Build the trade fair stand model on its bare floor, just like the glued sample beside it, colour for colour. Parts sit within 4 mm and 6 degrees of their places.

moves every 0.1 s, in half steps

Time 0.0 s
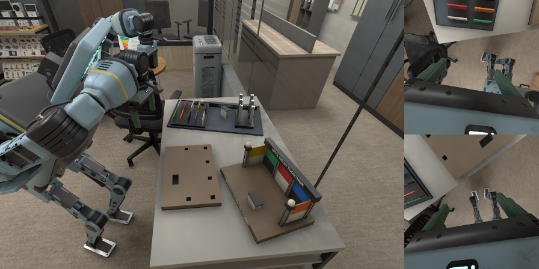C539 R449616411501600500473500404110e416579344 L438606502500600500473500404110e374568542

hold
R500496500 L500496500
R500484500e508504502 L500486500e507498511
R497470501e510500503 L497472501e513490517
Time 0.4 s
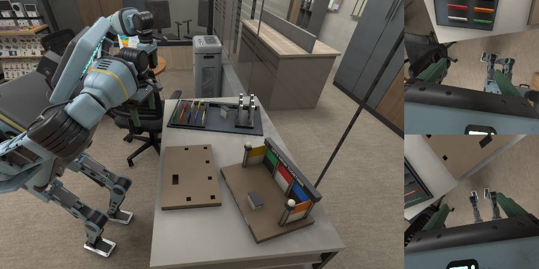C539 R448615411501600500473500404110e416580344 L438604502500600500473500404110e375568543

R499460502e508488507 L499458502e512478514
R500450500e504478509 L500450500e511470509
R500450500e502474508 L498450499500500500500e508466507
R500456500e500470504 L500456500e506466506
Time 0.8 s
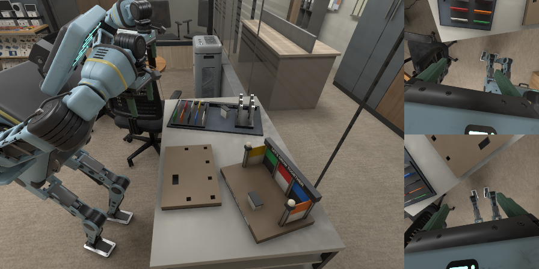C539 R448603411501600500473500404110e417575346 L438593502500600500473500404110e377562545

R500460500498500499500e498470503 L500460500e504466505
R500460500e498470503 L500460500e502466504
R500460500e498470503 L500458500e502464504
R500460500e498468503 L500460500e502464504
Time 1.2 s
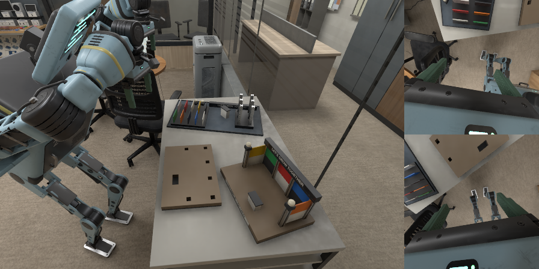C539 R448595411501600499473500404110e417569347 L438585502500600500473500404110e378554546

R500462500e498468503 L500462500e502464504
R500460500e498468503 L501460498e502464504
R500458500e498466503 L501458498e503462502
R500460500e498468503 L502460501e502462504
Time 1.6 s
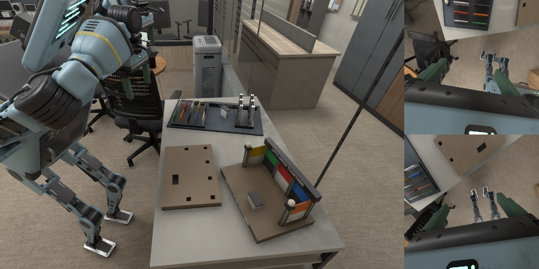C539 R448585411502600499473500404110e416561348 L438575502500600500473500404110e379546546

R501464498e499470502 L502464501e504464505
R503476499502500501500e498476499 L503474499e506468509
Re503490499 Le508484507
hold
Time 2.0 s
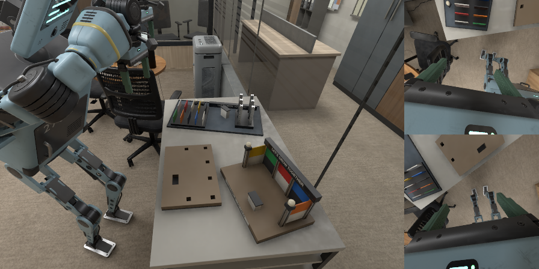C539 R449582411501600500473500404110e416557348 L438571502500600500473500404110e380540548

hold
hold
hold
hold
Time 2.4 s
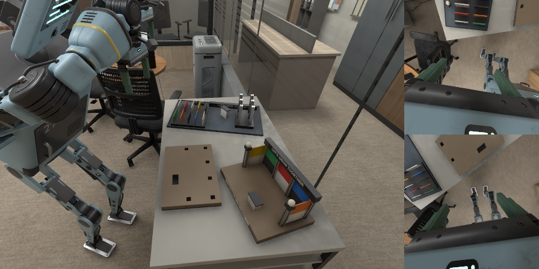C539 R448581411501600500473500404110e416557348 L438571502500600500473500404110e381540548

B505500500
B516502501
B530503501
B544504502
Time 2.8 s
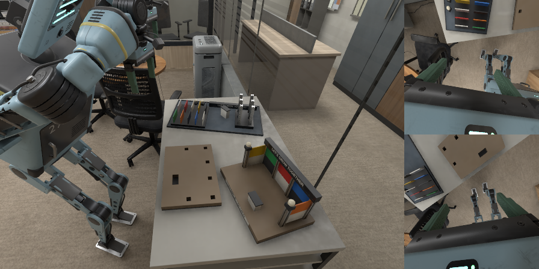C539 R456581410502600500473500404110e423557347 L446571501500600500473500404110e387540547

R511504497 B554505502
B559506502
B559506502
B556506502
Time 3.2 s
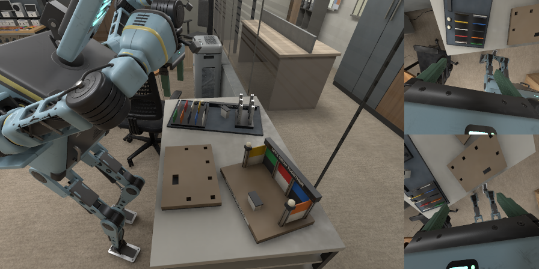C539 R482581406501600500474500404110e447557343 L471571497500600500474500404110e410540543

B550505502
B540504502
B526502501
B512501500
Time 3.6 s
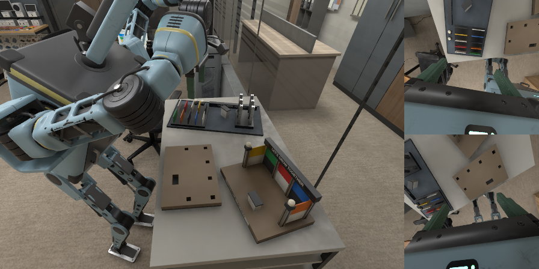C539 R498582404501600500474500403110e465557341 L487571495499600500474500403110e427540540

L490496501
hold
hold
hold
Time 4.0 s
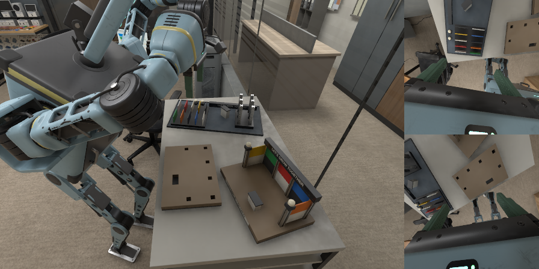C539 R497581404501600500474500403110e466557341 L486571495500600500474500403110e427540540

hold
hold
hold
hold
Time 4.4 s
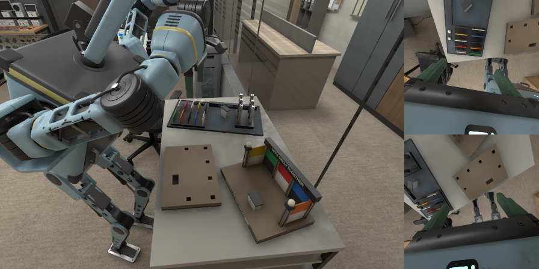C539 R497581404501600500474500403110e466557341 L486571495500600500474500403110e428540540

L501502503
L501502505498498499500
L501504510496496500500
L502506515496494500500
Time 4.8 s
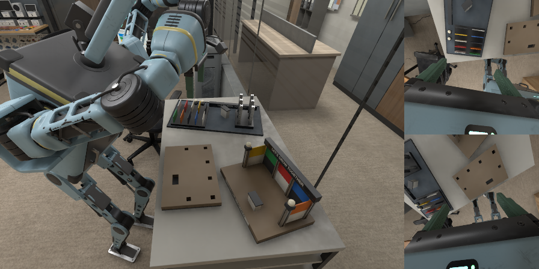C539 R497581404501600500474500403110e466557341 L486571496500600498475498403110e427542541

L505510519496494500500e491516511
L505512522494494499500e488518512
L506516525492492498500e490526517
L507520527491490499500e490532520
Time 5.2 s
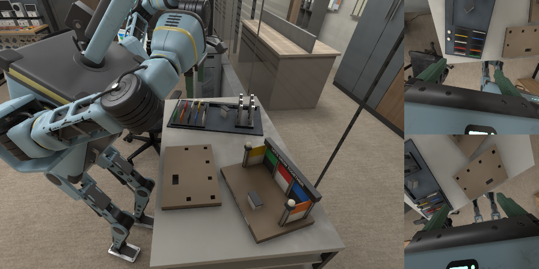C539 R497581404501600500474500403110e466557341 L487575501501600493481493402110e426546544

L507524530488490500500e493536519
L510528530488492500500e495542520
L511530528488492500500e498544520
L512536526488492500500e502548520
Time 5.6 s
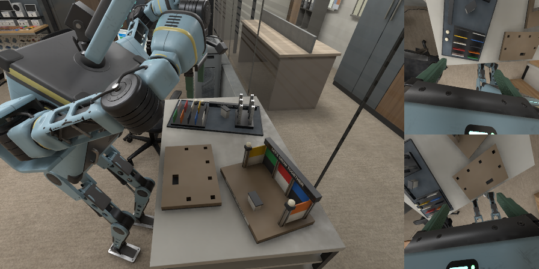C539 R497581404501600500474500403110e466557341 L490581507502599484488484402110e424555548

L514538523488492500500e505550519
L517542518489494503500e509550517
L521546512489496503500e515550514
L524548507489496503500e521554512
